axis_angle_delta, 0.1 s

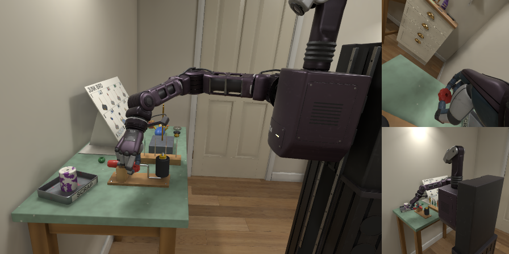R 505 47 79, 1 1 -100, 6 100 1, 13, tips 14 21 91, 15 56 92, 5 37 53, -8 35 48, -18 34 43. Base. Camera 338 602 400, 3 -95 -30, -100 -5 7

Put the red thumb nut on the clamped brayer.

position: -1.3 -1.6 1.2; rotation: 0.01 0.01 1.00 11.0; gripper: 0.0; thumb: 0.0 0.6 -0.2; index: 0.1 -0.8 -0.3; middle: 0.0 0.0 0.0; ring: 0.0 0.0 0.0; little: 0.0 0.1 0.0
